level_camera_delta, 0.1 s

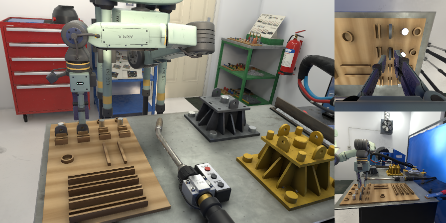R -239 347 699, 0 100 0, -36 0 93, 20. Base. Camera 432, 3 40 91, 100 -8 0

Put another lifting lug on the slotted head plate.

R500515500 B500500500
